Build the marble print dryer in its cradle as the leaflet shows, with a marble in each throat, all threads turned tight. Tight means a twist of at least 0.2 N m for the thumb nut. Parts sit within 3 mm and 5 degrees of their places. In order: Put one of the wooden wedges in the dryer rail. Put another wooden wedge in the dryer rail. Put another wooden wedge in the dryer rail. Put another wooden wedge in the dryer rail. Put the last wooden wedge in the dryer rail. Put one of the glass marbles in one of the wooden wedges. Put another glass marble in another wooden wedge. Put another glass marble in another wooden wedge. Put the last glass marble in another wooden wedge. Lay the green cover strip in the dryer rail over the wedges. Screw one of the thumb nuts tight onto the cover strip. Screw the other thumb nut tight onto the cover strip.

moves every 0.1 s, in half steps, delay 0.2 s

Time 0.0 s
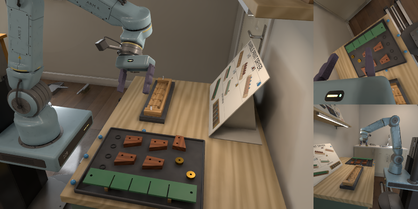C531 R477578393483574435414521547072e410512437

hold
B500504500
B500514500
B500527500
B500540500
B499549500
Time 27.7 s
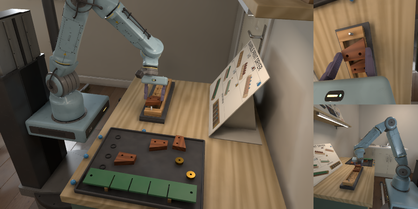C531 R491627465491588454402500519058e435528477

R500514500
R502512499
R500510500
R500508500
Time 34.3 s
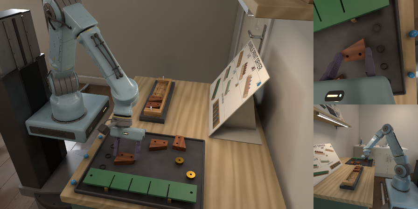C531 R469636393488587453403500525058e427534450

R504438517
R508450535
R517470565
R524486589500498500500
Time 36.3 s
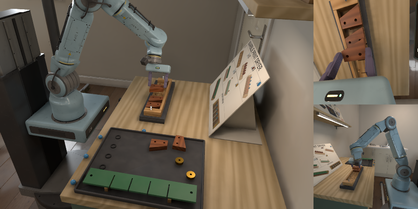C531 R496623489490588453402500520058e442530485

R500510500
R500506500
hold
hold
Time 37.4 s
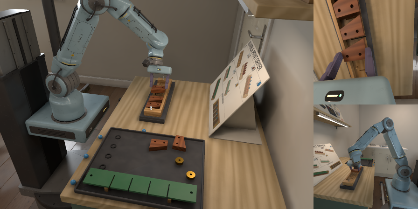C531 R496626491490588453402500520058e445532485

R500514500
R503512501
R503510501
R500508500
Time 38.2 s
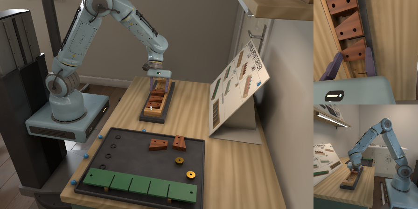C531 R496631491490588453402500520058e447533484

R500500500500500500511
hold
R498500501
R496500500e498500494
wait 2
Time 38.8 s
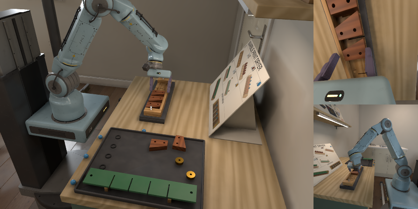C531 R496631491491588453402500520069e447533484

hold
hold
R500490500
R500478500
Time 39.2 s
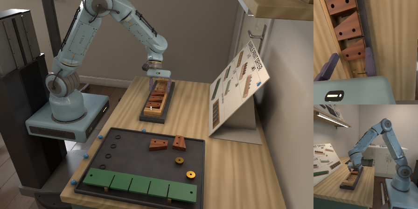C531 R496631491491588453402500520069e447533484

R501464497500498500500
R502456489500494500500
R508466469500486500500
R516482447499474498500
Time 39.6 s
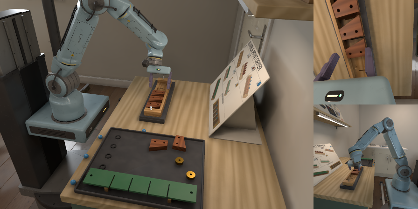C531 R496624490491588453402500518069e442530484

R522494419497462499500
R527496397497452499500
R532500387498448501500
R533500384499444498500
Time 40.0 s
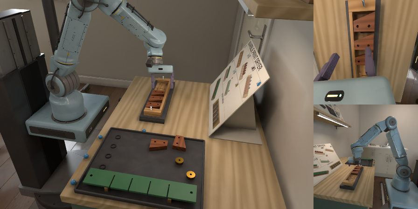C531 R501621474505587451400500491069e435528480

R534500386499444498500e473498451
R531500385499444498500
R534500386499444498500
R532498387498446497500
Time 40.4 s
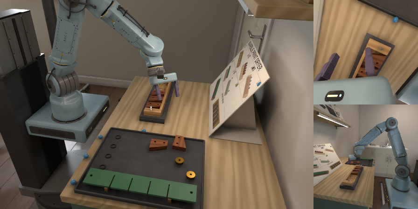C531 R508621449524587457413500451069e430528470

R530500391498448497500
R529500396499448498500
R528504399499450498500
R527508400499452498500e473562375
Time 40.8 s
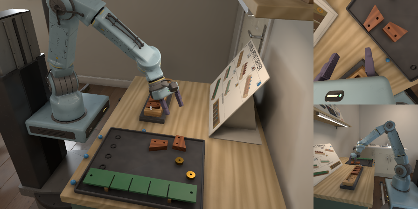C531 R514621425540586469439500420069e426532453

R524514414499458498500
R518522432501466497500
R513528456499478498500
R505534478499490498500
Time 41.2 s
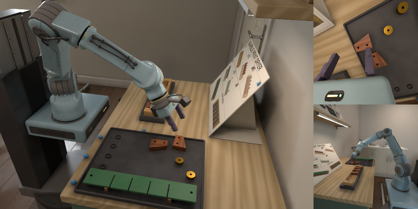C531 R519624407549586483467500406069e421546429

R503530498
R502526499500498500500
R500518500
R498512501
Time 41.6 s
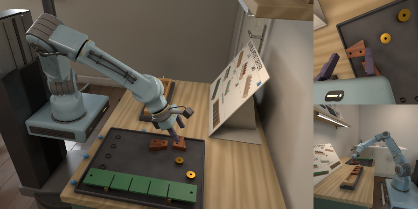C531 R520631404550585485472500404069e423550425

R498506501
hold
hold
hold
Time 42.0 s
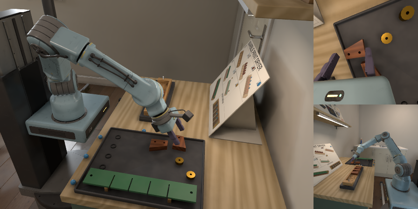C531 R519633404550585486472500404069e423551424

hold
R500506500
R501512502500502500500
R501514502
R501512502
R500514500
R501514502
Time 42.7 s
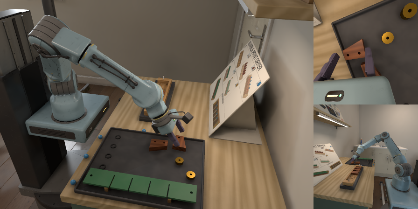C531 R520635404550585485471500404069e424551424

R500510504
R503508508
hold
hold
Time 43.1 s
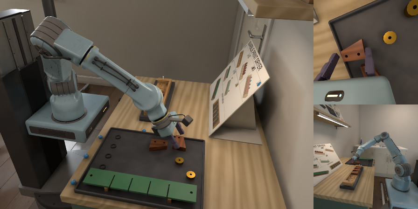C531 R520637405550585485471500404069e426552425

hold
R500500500500500500481
hold
hold
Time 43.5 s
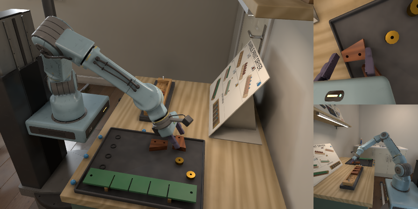C531 R520638405550585485471500404069e426552425

hold
hold
hold
hold
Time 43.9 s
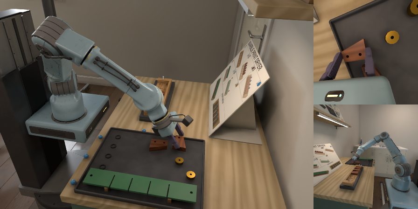C531 R520638405550585485471500404058e426552425

R500500500500500500490
hold
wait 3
R500488500
R500474500
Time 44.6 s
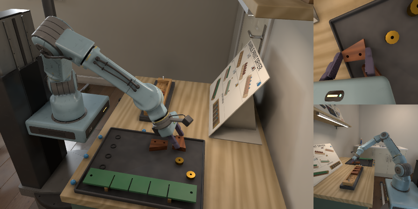C531 R520638405550585485471500404058e426552425

R500452500
R499438503
R495438515501508502500
R494448535501516502500
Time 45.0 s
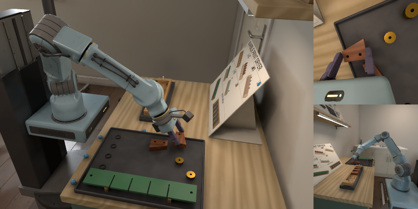C531 R520630405550585485471500404058e422549426

R490468566500526500500
R483488589498538501500
R481498600498544501500
R478498604500546500500
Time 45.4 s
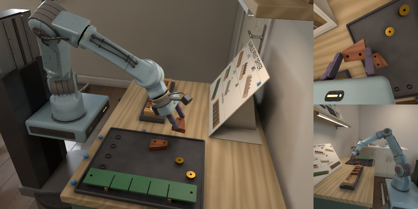C531 R518621415547586478457500410058e425537443

R476500608500548500500
R474500616500550500500e517476586
R473500621500552500500
R472500620500554500500
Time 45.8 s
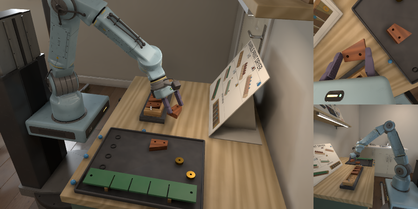C531 R513621439536585463428500430058e430529466

R475500620500552500500
R474502623501552502500
R472502624501552502500
R472502624501554502500
